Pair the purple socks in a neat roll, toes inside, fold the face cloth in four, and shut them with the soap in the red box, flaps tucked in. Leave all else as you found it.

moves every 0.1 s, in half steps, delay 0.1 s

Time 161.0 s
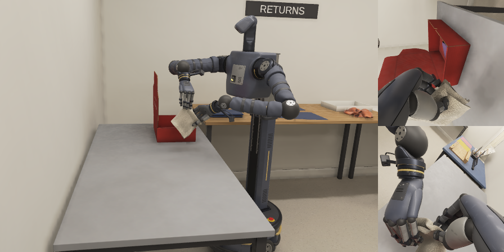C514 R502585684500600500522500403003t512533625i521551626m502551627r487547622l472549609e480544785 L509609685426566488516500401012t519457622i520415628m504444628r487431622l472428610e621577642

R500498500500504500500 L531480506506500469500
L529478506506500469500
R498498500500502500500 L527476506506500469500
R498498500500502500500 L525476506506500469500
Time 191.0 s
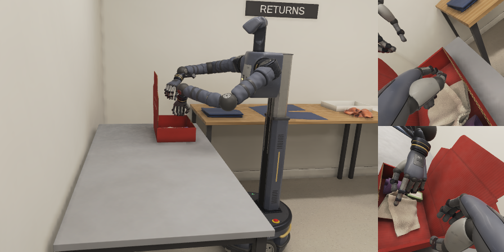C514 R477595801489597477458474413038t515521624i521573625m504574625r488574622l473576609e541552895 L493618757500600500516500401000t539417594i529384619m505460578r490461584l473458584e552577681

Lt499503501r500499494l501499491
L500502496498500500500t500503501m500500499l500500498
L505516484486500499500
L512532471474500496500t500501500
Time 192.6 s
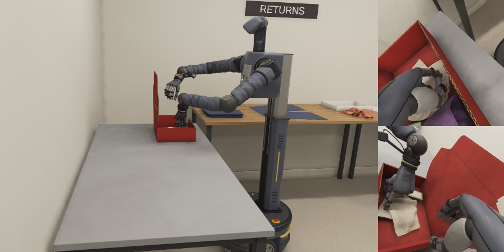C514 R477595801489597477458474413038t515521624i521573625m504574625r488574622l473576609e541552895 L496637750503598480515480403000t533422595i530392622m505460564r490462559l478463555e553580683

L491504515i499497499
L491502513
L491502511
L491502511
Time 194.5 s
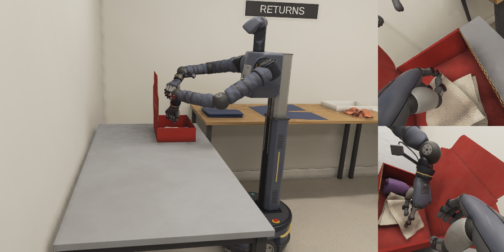C514 R477595801489597477458474413038t515521624i521573625m504574625r488574622l473576609e541552895 L481632768504599490534489407000t533422595i529390621m505460564r490462559l478463555e545579700

L487536507502494504500e499506518
L496524502
L500516498
L502512500
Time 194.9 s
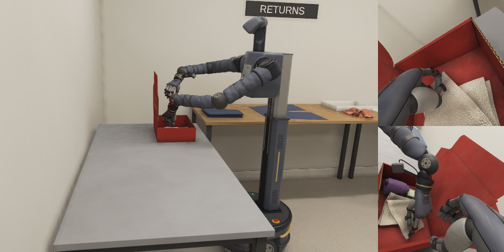C514 R477595801489597477458474413038t515521624i521573625m504574625r488574622l473576609e541552895 L475639773503600494541493409000t533422595i529390621m505460564r490462559l478463555e544581706

L506506500500504500500
L512502499500508500500
L518502497500510500500i500501501
L520502494500510500500
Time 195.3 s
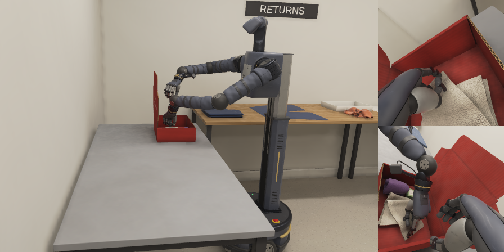C514 R477595801489597477458474413038t515521624i521573625m504574625r488574622l473576609e541552895 L476641773502600494539493408000t533422595i528389621m505460564r490462559l478463555e545582705

L522500494498510500500i501502501
L524502494498510498500i501503501
L524502494500510498500
L523502492500510500500i501503501
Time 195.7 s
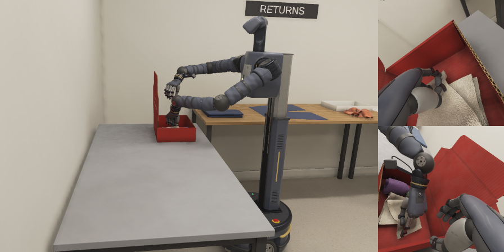C514 R477595801489597477458474413038t515521624i521573625m504574625r488574622l473576609e541552895 L481641771502600494532493405000t533422595i528389621m505460564r490462559l478463555e546583702

L523502492498510500500
L523502490498510498500
L521502492500512498500
L519502490500510500500
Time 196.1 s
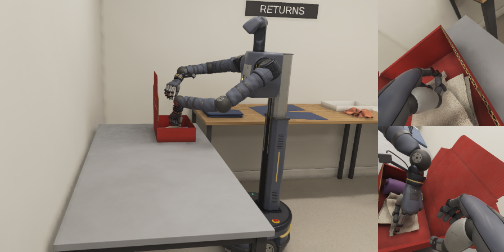C514 R477595801489597477458474413038t515521624i521573625m504574625r488574622l473576609e541552895 L485641770501600494526493404000t533422595i529390621m505460564r490462559l478463555e548584698

L519502490498510500500
L517502491498510500500i500503501
L515502493500510498500
L511502493500510498500
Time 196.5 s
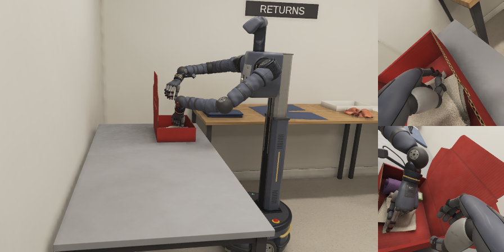C514 R477595801489597477458474413038t515521624i521573625m504574625r488574622l473576609e541552895 L490641768500600494517494402000t533422595i529390621m505460564r490462559l478463555e550585695

L506502496i501502500
L502502498498502500500
hold
hold
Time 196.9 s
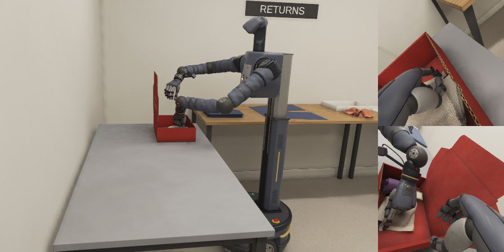C514 R477595801489597477458474413038t515521624i521573625m504574625r488574622l473576609e541552895 L492641767501600494513494401000t533422595i529391621m505460564r490462559l478463555e551585694

hold
L504500496
L507500489i500502501
L509502487
L507502487
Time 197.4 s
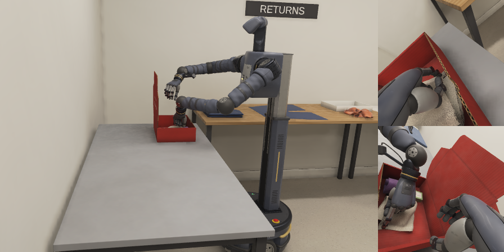C514 R477595801489597477458474413038t515521624i521573625m504574625r488574622l473576609e541552895 L493641766501600493513493401000t533422595i529390621m505460564r490462559l478463555e551585693

L507502487i500502501
L505500490
L503496494
L502488496
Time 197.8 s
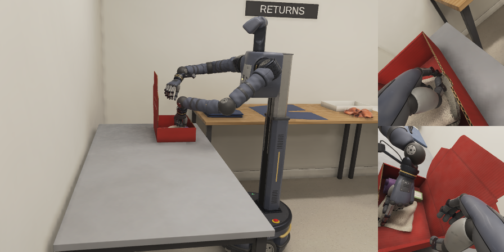C514 R477595801489597477458474413038t515521624i521573625m504574625r488574622l473576609e541552895 L494641763501600494513493401000t533422595i529390621m505460564r490462559l478463555e552585691

L500472498
L498456496i500500501
L497438484502496500500i500499500
L496426470504494500500i500499499e499468462
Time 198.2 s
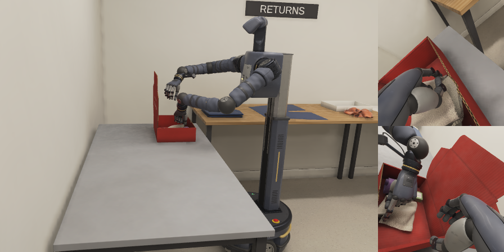C514 R477595801489597477458474413038t515521624i521573625m504574625r488574622l473576609e541552895 L494633762501600493513493401000t533422595i529391622m505460564r490462559l478463555e552583689

L497420460504492502500
L497422458504490502500
L500450474
hold
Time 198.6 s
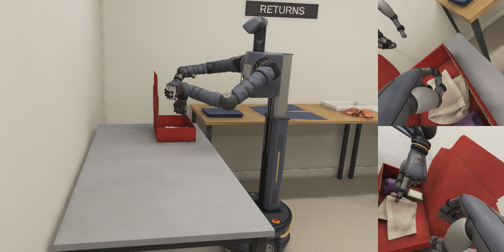C514 R477595801489597477458474413038t515521624i521573625m504574625r488574622l473576609e541552895 L493617754500600497520497402000t533422595i529391621m505460564r490462559l478463555e553577680

hold
hold
hold
Rt515505501i501512501m500505502r500501500
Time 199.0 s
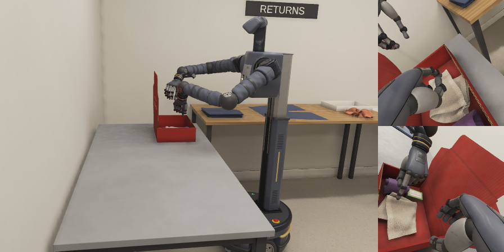C514 R477595801489597477458474413038t515521624i521573625m504574625r488574622l473576609e541552895 L493616754500600496519496402000t533422595i529391621m505460564r490462559l478463555e553576679

Rt541526493i502532497m500521503r499512501l499504500
Rt551547477i504555484m500555495r498530500l495516497
Rt536562461i504552476m500568479r496558485l491529491
Rt501562455m501553475r496555477l490535483
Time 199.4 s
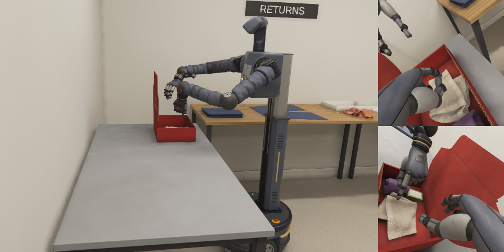C514 R477595801489597477458474413045t555543619i523606622m504599629r487587623l471582609e541552895 L493616754500600496519496402000t533422595i529391621m505460564r490462559l478463555e553576679

Rt488540470i502513489r497536478l493527483
Rt490514490i501506494m500504497r499510492l497513490
Rt497499503i501500500m500489509r500498502l499506495
Rt496492511i502488510m500449522r501476516l500493505
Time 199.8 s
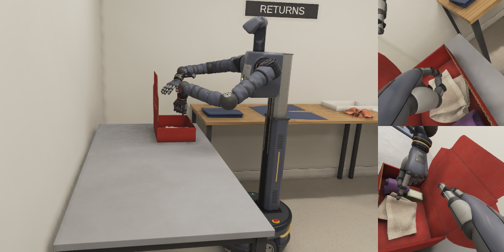C514 R477595801489597477458474413029t561601576i527640601m504649606r483641602l461618591e541552895 L493616754500600497519497402000t533422595i529391621m505460564r490462559l478463555e553576679

Rt487487515i502481515m501404498r505423512l506458515
Rt476483515i502478515m501407456r507402472l515424494
Rt475487508m500444442r506428440l515431461
Rt482494502l518466454
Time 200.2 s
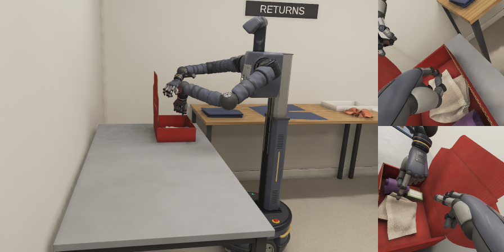C514 R477595801489597477458474413000t547585595i529619617m505544592r489546599l464552597e541552895 L493616754500600497519497402000t533422595i529391621m505460564r490462559l478463555e553576679

Rt489495500l506495472
Rt491495500i500497501m500500493l500500491
Rt496494496i500495503m500501495r500501498 Lt495502503
Rt499490499l500500498 Lt493516516
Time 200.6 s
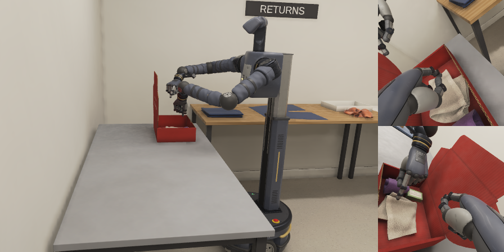C514 R477595801489597477458474413000t534586595i529614619m505539566r490537559l478537558e541552895 L493616754500600497519497402000t533422595i529391621m505460564r490462559l478463555e553576679

Rt499494501l500500498 Lt493520519
Rt499496500 Lt494519516
Rt500498500l500500498 Lt493524514
Lt495526512
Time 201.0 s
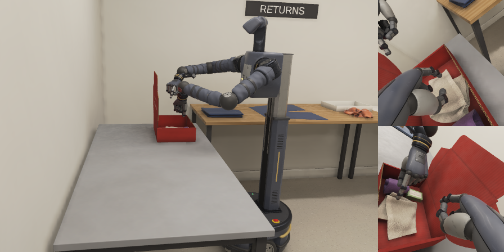C514 R477595801489597477458474413000t533579595i529610622m505540564r490538558l478537556e541552895 L493616754500600497519497402000t525440613i529391621m505460564r490462559l478463555e553576679

Lt496528510
Lt497528506
Lt497524503
Lt497520501
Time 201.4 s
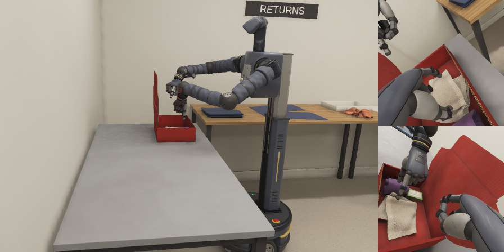C514 R477595801489597477458474413000t533578595i529610622m505540564r490538558l478537555e541552895 L493616754500600497519497402036t519477627i529391621m505460564r490462559l478463555e553576679

Lt497518499
Lt497519497
Lt498515497
R502500500500498500500 L498500498498500498500t499509498
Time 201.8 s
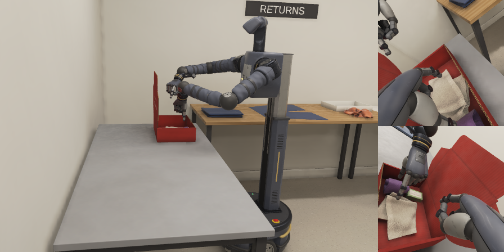C514 R477595801489597477458474413000t533578595i529610622m505540564r490538558l478537555e541552895 L493616754500600497519497402060t515500626i529391621m505460564r490462559l478463554e553576679

R511510493504486500500 L493506491488502497500
R523520488510476497500 L489510485478504496500
R527526486512470497500e483502485 L484512481471504494500
R527526488512470497500 L484512479472504496500
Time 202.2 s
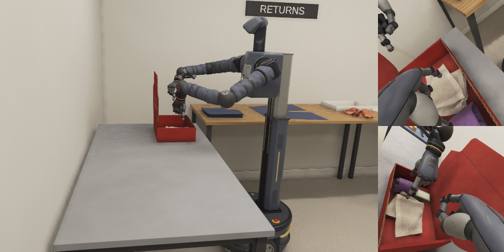C514 R480598800492598480469479407000t533578595i529610622m505540564r490538558l478537555e540553894 L491618751503599485517485403066t515506624i529391621m505460564r490462559l478463554e550574681

R527524486512470497500 L491506487484502497500
R529524486514470497500
R527526484514470497500 L502500498
R522530480512470499500
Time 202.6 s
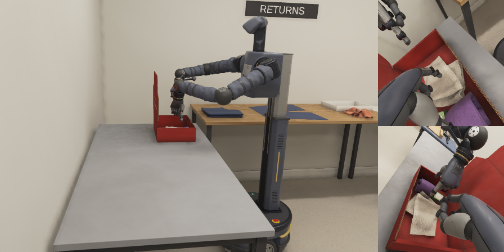C514 R487604797498599489491489401000t533578595i529610622m505540564r490538558l478537555e535554890 L490619749504597475516474405066t515506624i529391621m505460564r490462559l478463554e546571684

R522544470514472499500
R521560462518474501500
R517566464516480501500
R512566475512488501500
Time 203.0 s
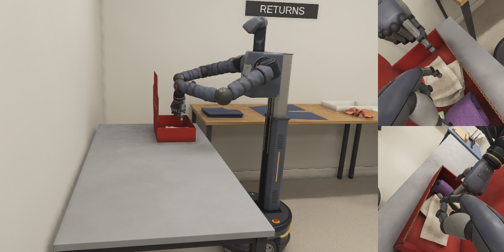C514 R491615791500600500512500401000t533578595i529610622m505540564r490538558l478537554e529558881 L490619748504597475516475405066t515506624i529391621m505460564r490462559l478463554e547571684

R507564485506494502500e490520477
R503562494e497520484 L500502504498500500500
R502562498e501524488 L499518512494500500500
R504560498502500500500 L498536520490500499500
